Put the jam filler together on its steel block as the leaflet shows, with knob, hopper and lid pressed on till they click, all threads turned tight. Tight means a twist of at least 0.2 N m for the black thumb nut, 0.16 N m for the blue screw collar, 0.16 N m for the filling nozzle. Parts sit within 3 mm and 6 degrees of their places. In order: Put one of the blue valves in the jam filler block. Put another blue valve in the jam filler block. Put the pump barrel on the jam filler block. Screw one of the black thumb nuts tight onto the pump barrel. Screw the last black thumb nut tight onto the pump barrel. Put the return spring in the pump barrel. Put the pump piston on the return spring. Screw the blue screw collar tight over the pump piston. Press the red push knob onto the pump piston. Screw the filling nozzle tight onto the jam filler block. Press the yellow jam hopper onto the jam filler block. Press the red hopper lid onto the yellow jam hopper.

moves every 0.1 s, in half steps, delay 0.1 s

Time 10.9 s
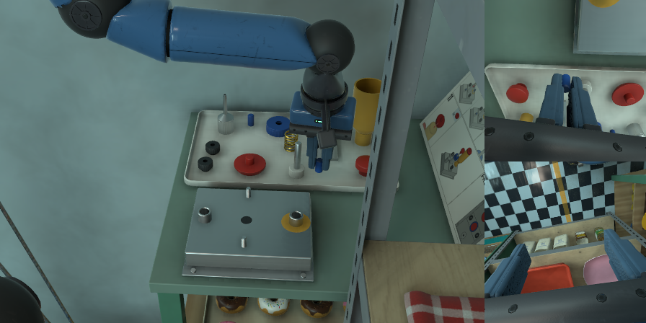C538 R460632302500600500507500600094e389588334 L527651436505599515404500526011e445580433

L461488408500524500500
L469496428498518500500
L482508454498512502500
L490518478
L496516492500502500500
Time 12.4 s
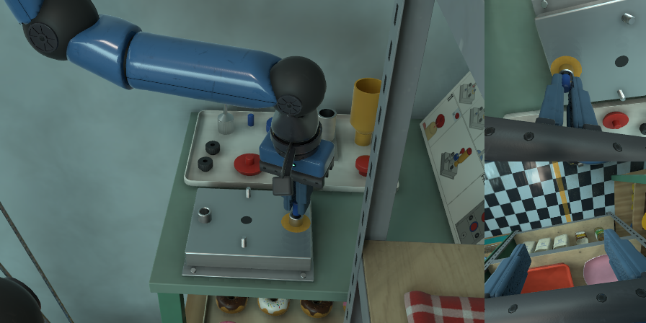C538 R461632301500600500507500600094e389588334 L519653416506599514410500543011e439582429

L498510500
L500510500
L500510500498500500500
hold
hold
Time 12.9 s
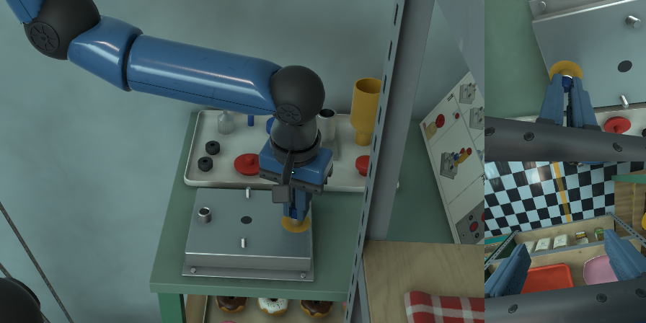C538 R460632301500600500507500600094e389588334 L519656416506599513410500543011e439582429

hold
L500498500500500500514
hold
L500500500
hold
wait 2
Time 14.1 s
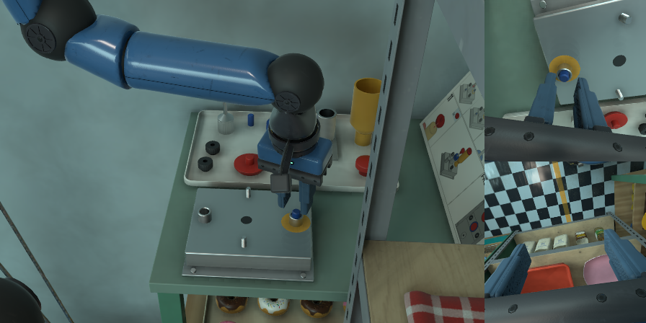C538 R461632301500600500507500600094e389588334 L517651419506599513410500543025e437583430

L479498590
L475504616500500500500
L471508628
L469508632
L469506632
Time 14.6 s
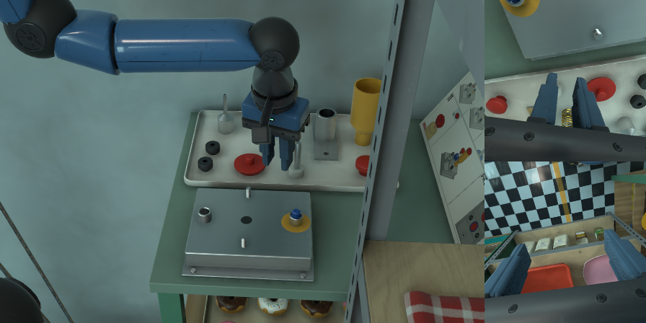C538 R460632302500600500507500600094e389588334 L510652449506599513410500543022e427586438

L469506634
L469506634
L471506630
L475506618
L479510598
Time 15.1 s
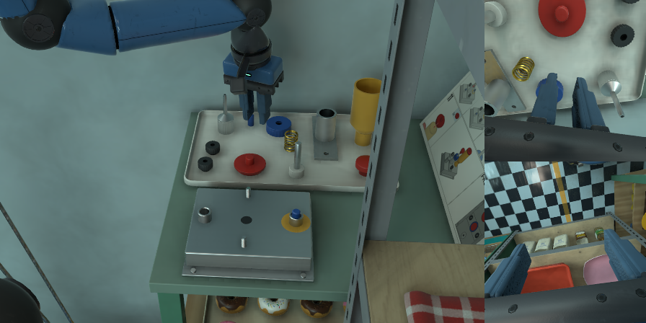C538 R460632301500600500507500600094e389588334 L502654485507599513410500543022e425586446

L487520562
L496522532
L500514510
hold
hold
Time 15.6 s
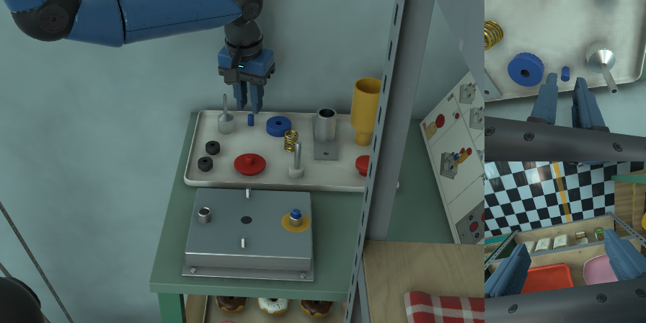C538 R461632301500600500507500600094e389588334 L501658493506599513410500543022e427585449

hold
L500514504
L502528506
L502532506
L502528504
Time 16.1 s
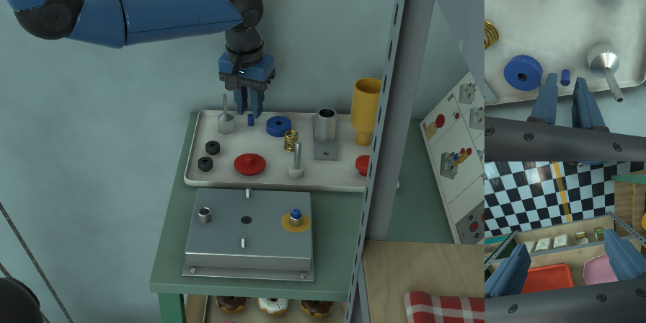C538 R460632302500600500507500600094e389588334 L501662494506599513410500543022e429585450

L500516502
L500504500
hold
L500500498500500500486
L500500500
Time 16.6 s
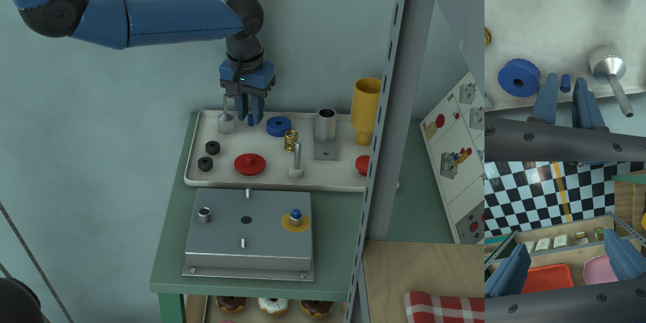C538 R460632301500600500507500600094e389588334 L501665495506599513410500543022e430584450

hold
hold
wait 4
L500498500500500500490
hold
hold
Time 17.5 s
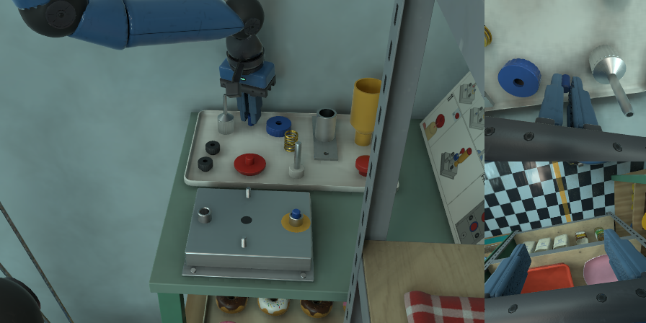C538 R461632301500600500507500600094e389588334 L501665495506599513410500543012e430584450

hold
hold
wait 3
L500480498
L498462494
L492464472500504500500
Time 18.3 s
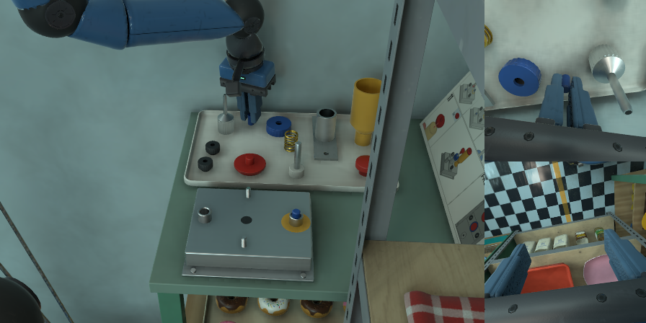C538 R461632302500600500507500600094e389588334 L501662494506599514410500543012e428585450

L485476446500510500500
L479480414500514500500
L473482388500518500500
L469482372500522500500
L467482368500522500500
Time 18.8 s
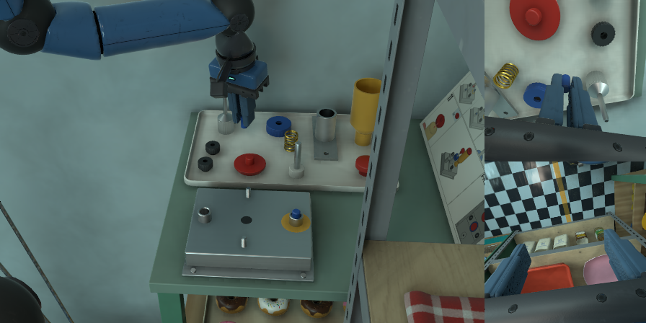C538 R461632301500600500507500600094e389588334 L496655473508599513415500553012e414588440

L467484368498522500500
L469484368498524500500
L469484368498524502500
L469484370498522502500
L471486384498520500500
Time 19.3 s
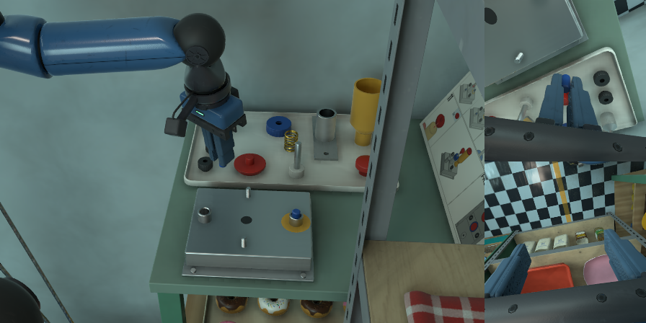C538 R460632301500600500507500600094e389588334 L487650437511599512429499570012e401589438

L475490402498516500500
L485506436498510502500
L494520468498506502500
L498518488
hold
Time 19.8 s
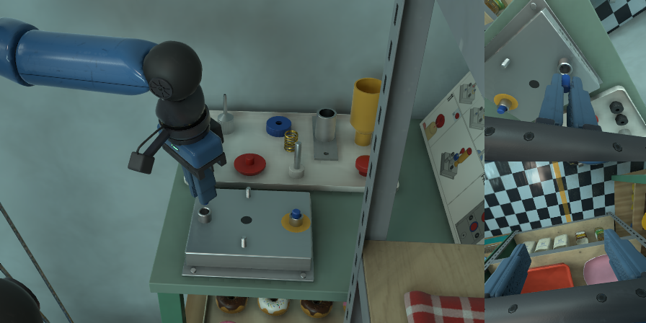C538 R460632301500600500507500600094e389588334 L483651419511599510437499578012e401589439

hold
hold
L500502500
L500508498
L500510498
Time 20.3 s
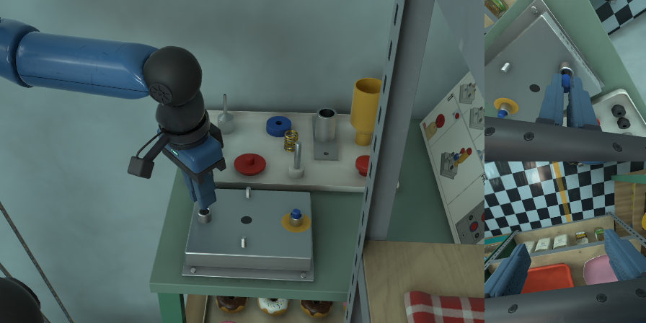C538 R460632301500600500507500600094e389588334 L483652419511599510437500578012e401589439

L500510500
L500510500498500498500
L500510500
L498512500
L500512500
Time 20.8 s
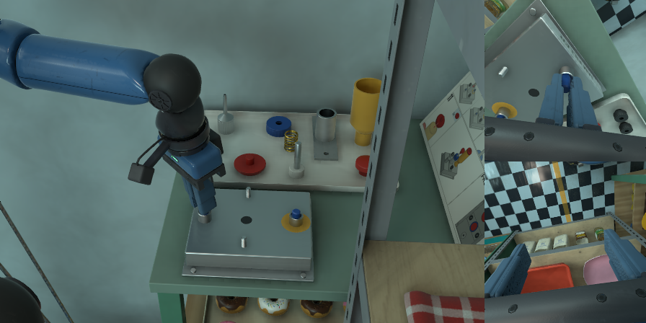C538 R460632302500600500507500600094e389588334 L483655418512599509437501578012e401589439

L500508500
hold
hold
L500500500500500500513
hold
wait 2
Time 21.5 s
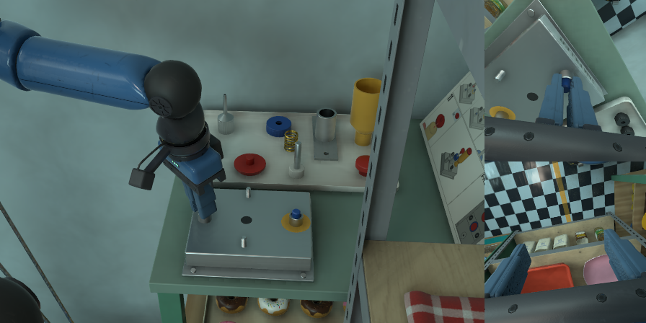C538 R460632301500600500507500600094e389588334 L483656418512599509437501578012e401589439

hold
hold
hold
L498488500
L496472498500500500529
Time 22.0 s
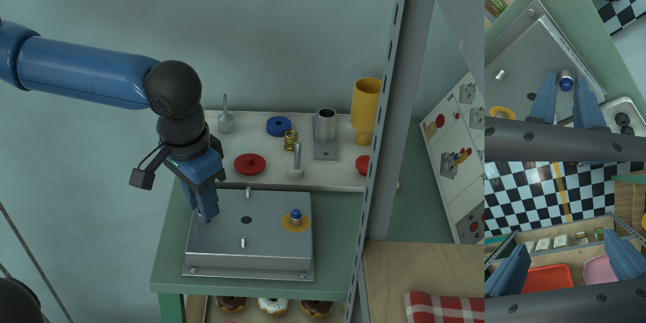C538 R461632301500600500507500600094e389588334 L483655418512599509437501578025e400589439

L504466508
L520474526
L541482548
L559486569
L573488585
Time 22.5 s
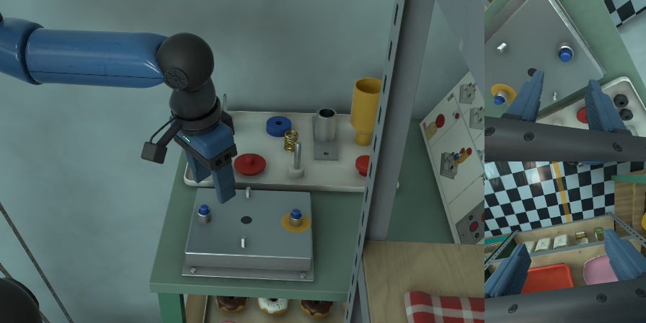C538 R460632301500600500507500600094e389588334 L490649428512599509437501578054e405589438

L579488593502500500500
L581486597
L581484597
L581486597
L581486597
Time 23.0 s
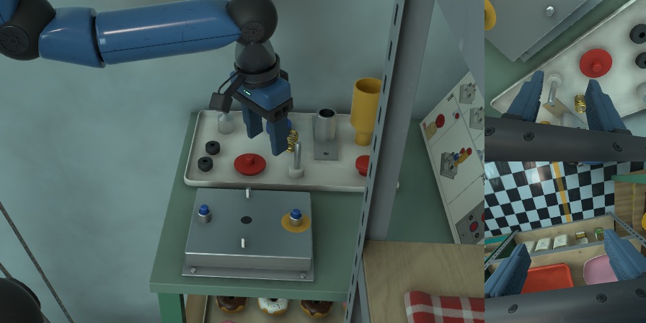C538 R461632301500600500507500600094e389588334 L510646452512599509437501578054e421587439

L583486597
L583486595
L573494585
L561508571
L543522550
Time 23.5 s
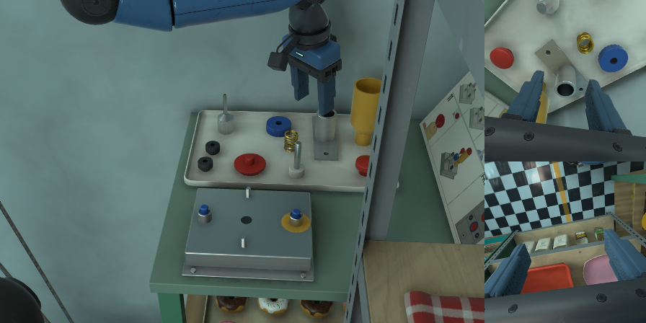C538 R461632302500600500507500600094e389588334 L533644478512599509437500578054e450576451

L522530524
L508524508
hold
L502500498
L500500498
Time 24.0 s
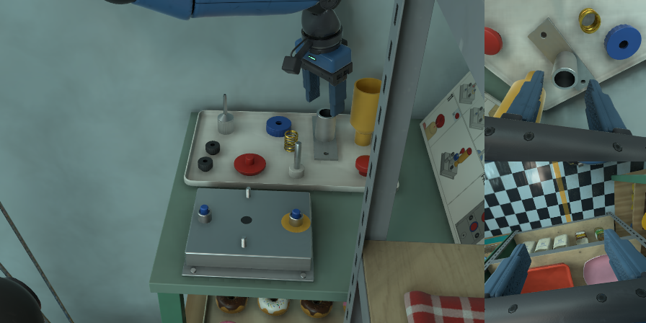C538 R460632301500600500507500600094e389588334 L536649482512599509437500578054e454573453

hold
L500508500
L502522502
L504532502
L504536502
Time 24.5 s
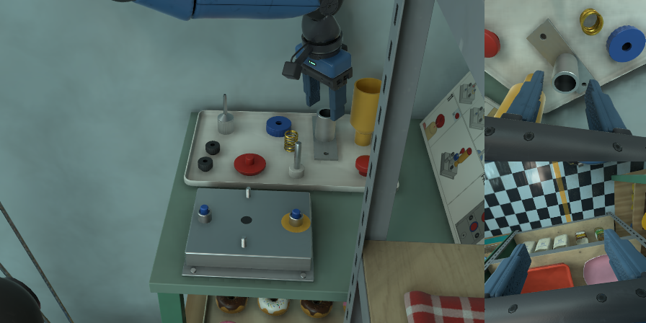C538 R460632301500600500507500600094e389588334 L536653482512599509437500578054e456571454

L504536504
L504532504
L504518502500500500500
L500506500
hold
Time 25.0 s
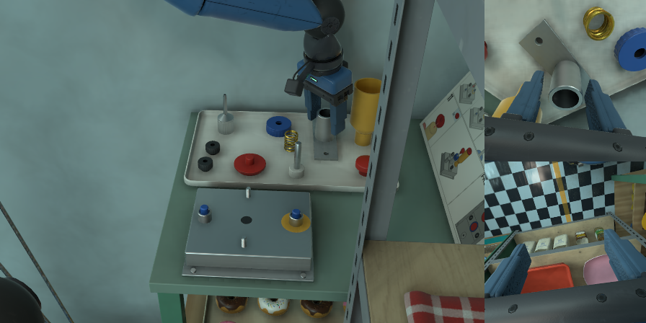C538 R461632302500600500507500600094e389588334 L537660483512599509437500578054e462567455

L498500500500500500460
L500500500500500500460
L500498500500500500460
hold
L500500500500500500460
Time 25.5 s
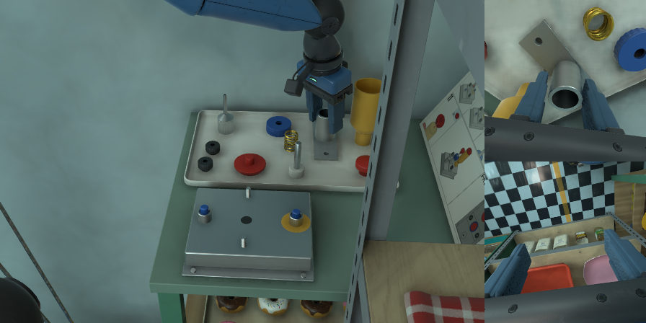C538 R461632301500600500507500600094e389588334 L537660483512599509437500578038e461567455

L500500500500500500490
L500500500500500500490
L500500500500500500490
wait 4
L500478500500502502500
L496452496498506506500
L480418486492522526500
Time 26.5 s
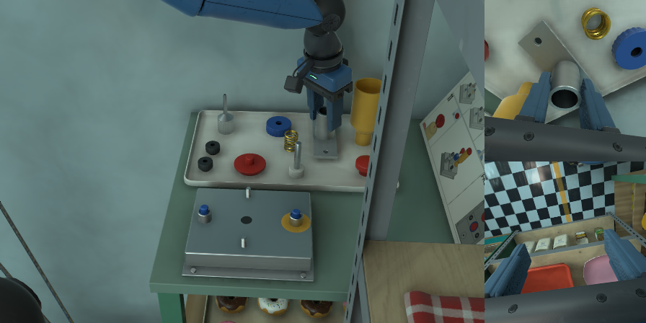C538 R461632302500600500507500600094e389588334 L537656483509599508439499579038e459569455

L458398474486538544500
L452410465486542530500
L448440455488538508500
L441462447488534496500
L439474435484530484500
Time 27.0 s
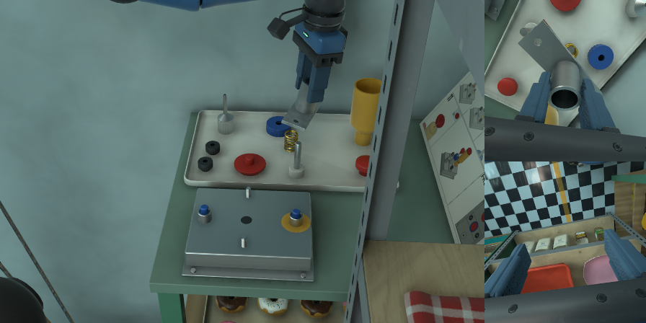C538 R461632302500600500507500600094e389588334 L524637472492600498470500595038e451575451

L433486421480526474500
L435498405486512472500
L443508389498490480500
L451518377508470490500
L459524374512456496500
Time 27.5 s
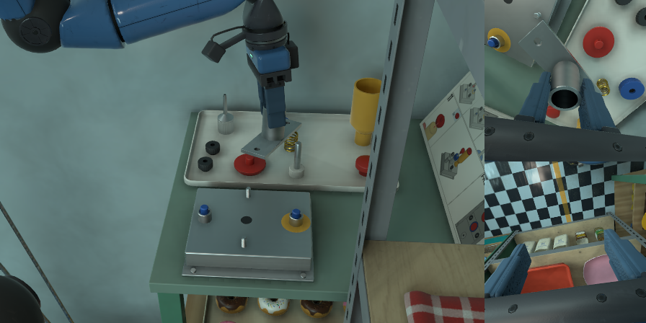C538 R460632302500600500507500600094e389588334 L508638445512599493471510595038e422587439

L463524380514454498500
L465522390512456500500
L471518412508464500500
L479516444506476502500
L488512472502488502500
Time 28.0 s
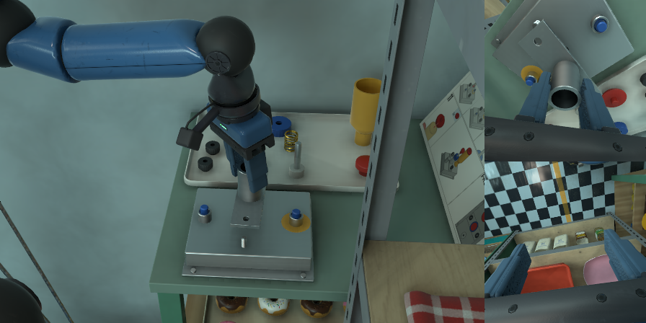C538 R461632301500600500507500600094e389588334 L499644419512599509439500580038e415588435

L496504490500496500500
hold
hold
hold
L500502500
L500506498
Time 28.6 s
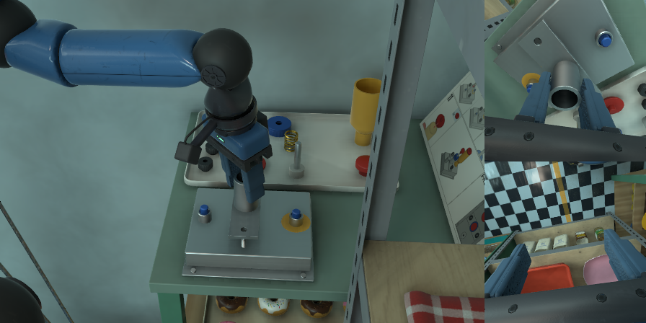C538 R461632302500600500507500600094e389588334 L499645418512599509438500579038e415588435

L500508498
L500508500
L498508500
L498508500
L500508500
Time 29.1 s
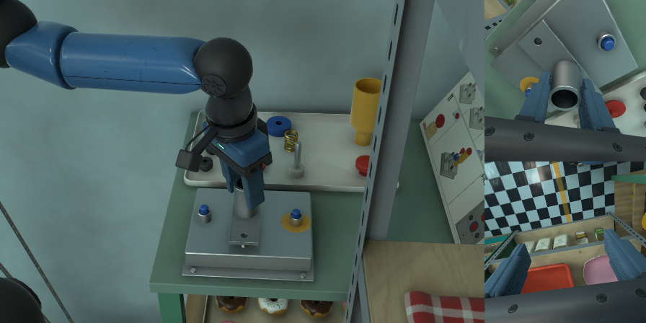C538 R461632301500600500507500600094e389588334 L499649417512599509438500579038e415588435

L500508500
L500508500
L498508500
L498506500
L498506500
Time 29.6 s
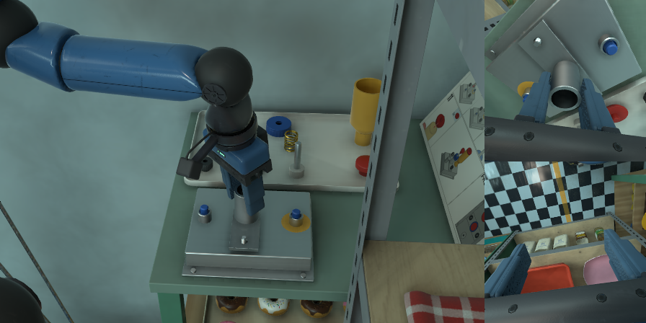C538 R461632301500600500507500600094e389588334 L499652417512599509438500579038e415588435

L500504500
hold
hold
hold
L500502500500500500512
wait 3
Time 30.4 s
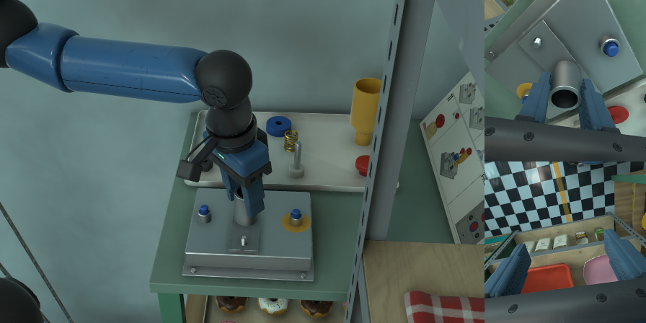C538 R460632301500600500507500600094e389588334 L499652417512599509438500579038e416588434

hold
hold
L498492500
L496474498
L494454496
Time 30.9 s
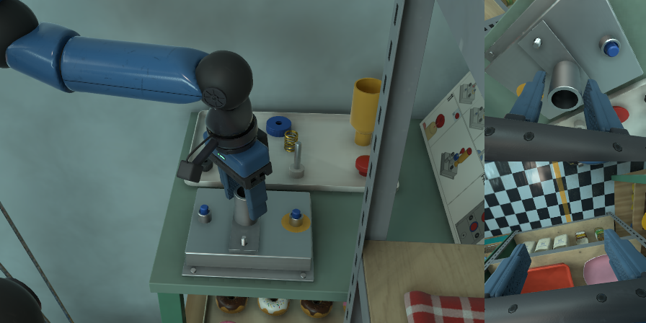C538 R461632301500600500507500600094e389588334 L499651417512599509438500579050e415588435

L490438500500496500500
L486444514500490502487
L482470538498480504500
L481500566496468504500
L477522592496458504500
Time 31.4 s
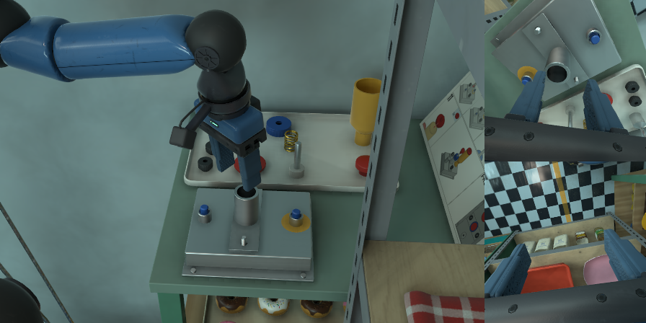C538 R460632301500600500507500600094e389588334 L495640423509599509430500571045e412588436

L473534606494452506500
L471540612494448504500
L471540614494446504500
L471540614494446504500
L473538608494448502500
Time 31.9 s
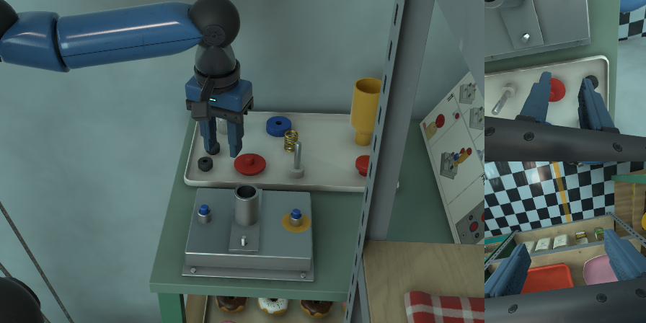C538 R460632302500600500507500600094e389588334 L488649452501600505405500531037e408589438

L477536596494454500500
L483534574496466500500
L490534544500480500500
L496528520500492500500
hold
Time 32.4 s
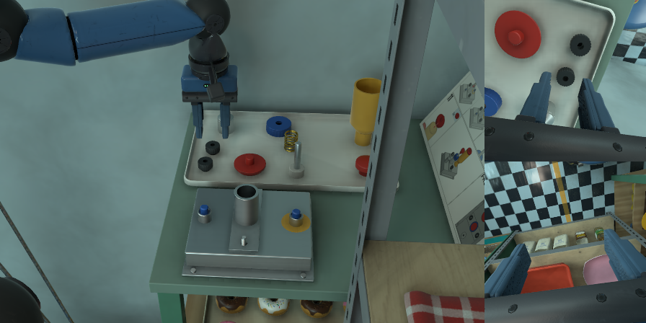C538 R460632302500600500507500600094e389588334 L483659472500600500400500499037e411588440

hold
L500500498
hold
L500506500
L498520500500498500500
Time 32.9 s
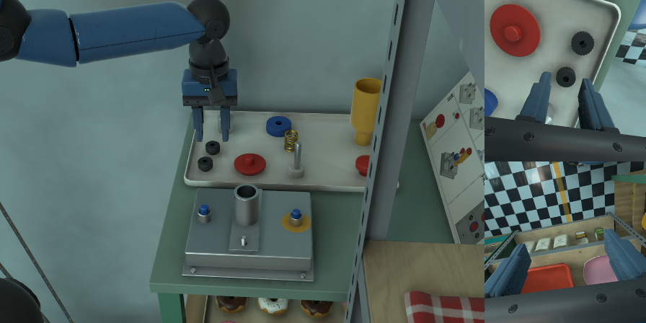C538 R460632301500600500507500600094e389588334 L483660472500600500400500499037e411588440

L498530500
L498532500
L500524500
hold
hold
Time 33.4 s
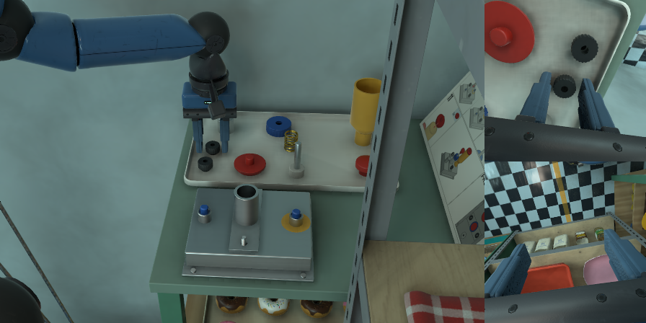C538 R461632301500600500507500600094e389588334 L483667472500600500400500499037e412588440

L500500500500500500463
hold
hold
hold
hold
hold
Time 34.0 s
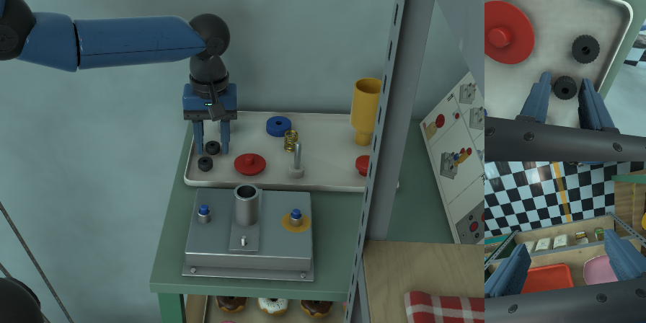C538 R461632301500600500507500600094e389588334 L483667472500600500400500499037e412588441

hold
hold
hold
hold
L500480500
L502460496500496500500
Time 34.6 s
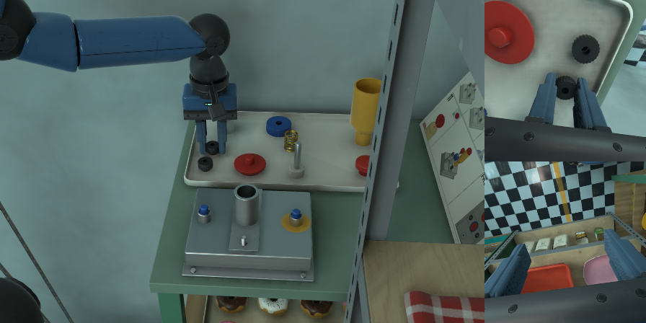C538 R461632302500600500507500600094e389588334 L483666472500600500400500499025e412588440

L510460476500480500500
L517468454500460500500
L529472430500438500500
L537474414500422500500
L541472406500416500500
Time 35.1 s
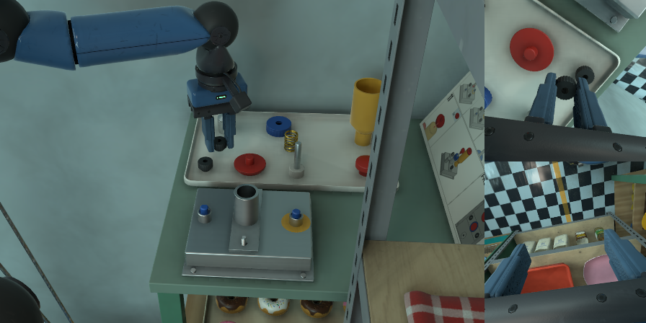C538 R460632301500600500507500600094e389588334 L489656457500600501411500455025e412588439

L541472402498414498500
L539474406498416498500
L537476416498424500500
L527488434498440500500
L518508460500462500500
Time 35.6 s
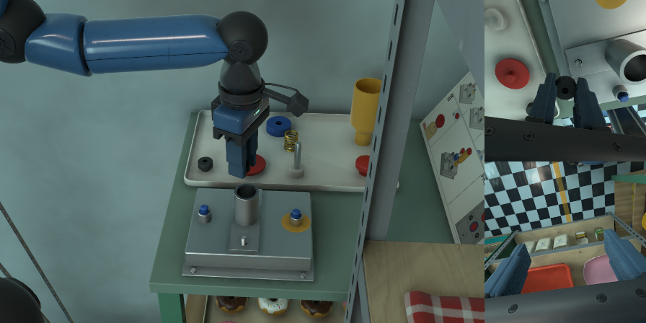C538 R460632301500600500507500600094e389588334 L499650434500600501462500407025e419588437

L508518482500482500500
hold
L500502500
hold
hold
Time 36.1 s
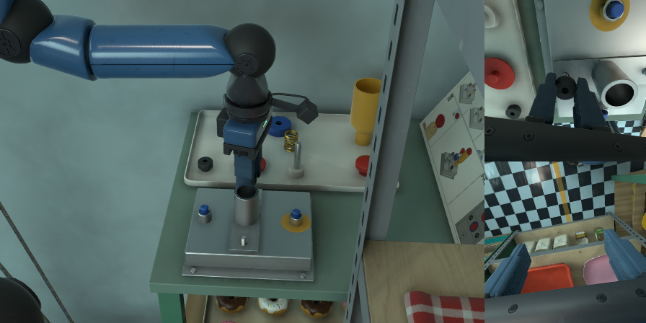C538 R460632302500600500507500600094e389588334 L500653432500600501470500405025e421587436

L500500500
L502506500
L502510500
L500510500
L500510500
L500510500
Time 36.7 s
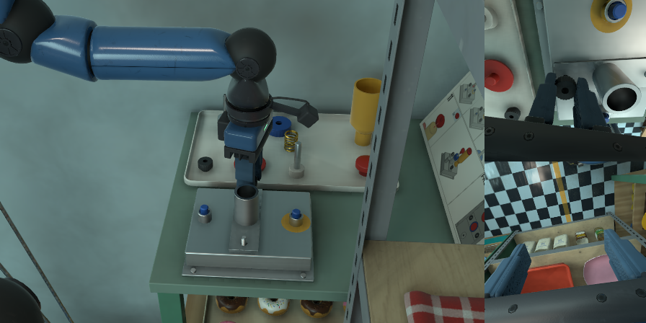C538 R461632301500600500507500600094e389588334 L500655432500600501470500405025e421587436

L500510500
L500510500
hold
hold
hold
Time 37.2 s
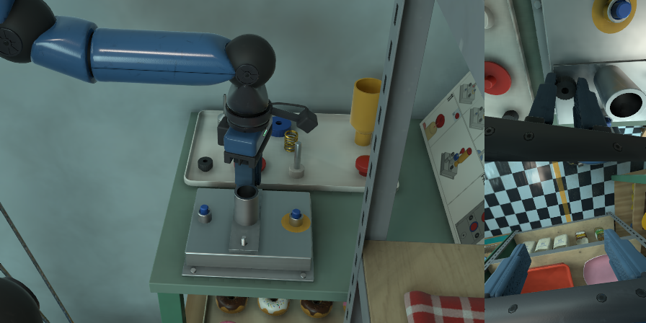C538 R460632301500600500507500600094e389588334 L500657432500600500470500405025e421587436

L500502500500548500500
L500502500500598500500
L500502498500618500500
L500502498500620500500
L500502500498618500500
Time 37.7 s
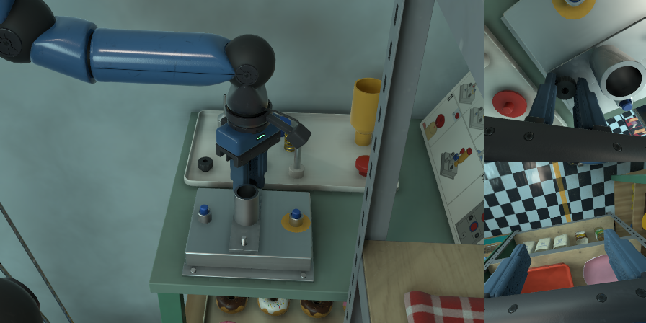C538 R460632301500600500507500600094e389588334 L500657431500600501416500446025e421587436

L500502500500618500500
L500502500500618500500
L500502500500620500500
L500502500500620500500
L500502500500618500500
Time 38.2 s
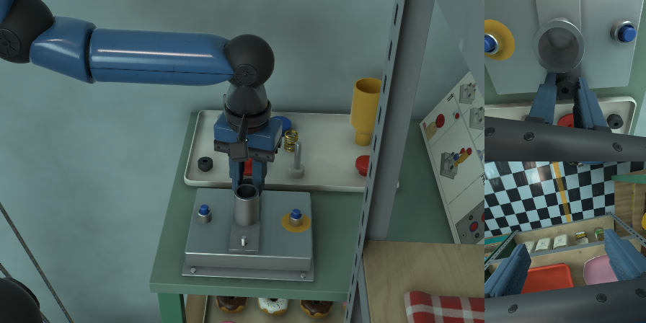C538 R460632301500600500507500600094e389588334 L500657431500600500415500552025e421587437

L500502500500618500500
L500502500500618500500
L500502500500618500500
L500502500500620500500
L500502500500618500500
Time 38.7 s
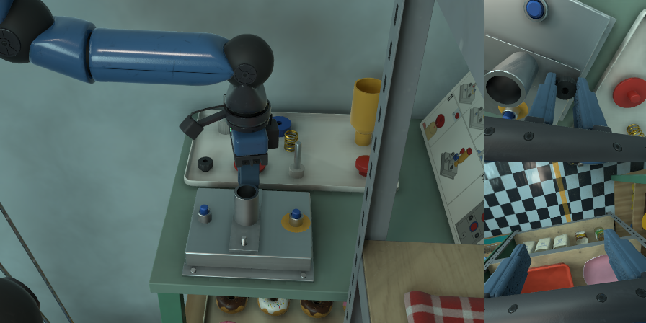C538 R460632301500600500507500600094e389588334 L500657432500600500509500600025e421587437

L500502500500618500500
L500502500502620500500
L500502500502620500500
L500502500500618500500
L500502500500618500500
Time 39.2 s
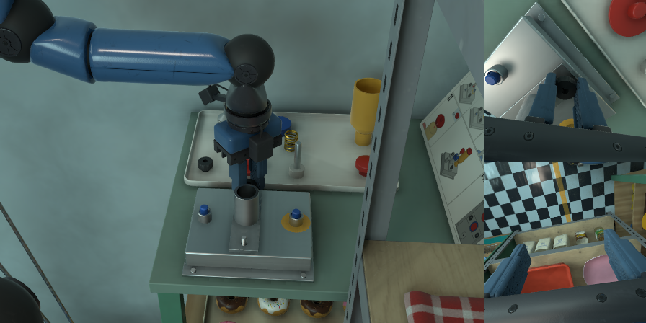C538 R460632302500600500507500600094e389588334 L500657432500600500593500536025e421587437

L502502500500620500500
L502502500500618500500
L502502500500618498500
L502502500500620500500
L500502500500618500500
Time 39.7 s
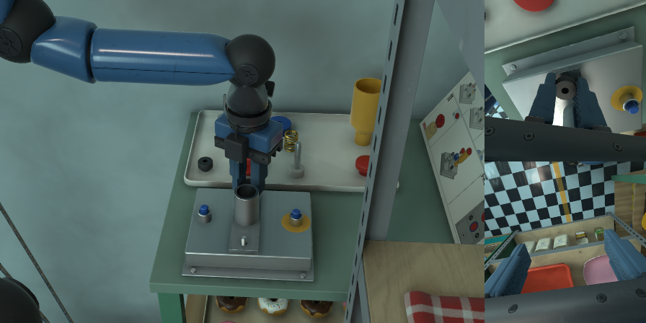C538 R460632301500600500507500600094e389588334 L500657432500600500573500432025e421587437

L500502500500610498510
L500502500500568500507
L500502500500524500500
hold
hold
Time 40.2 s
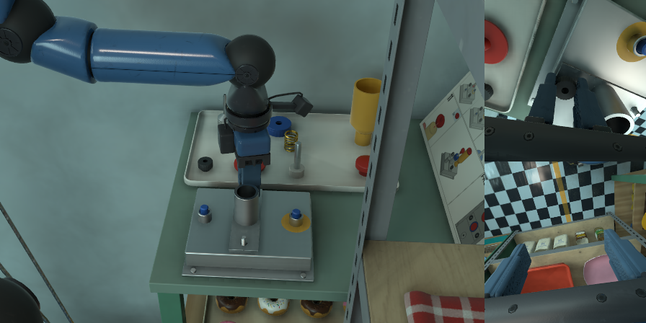C538 R460632301500600500507500600094e389588334 L500657432500600500518500402029e421587437

hold
hold
hold
L500498500500450500500
L498496498500402500500
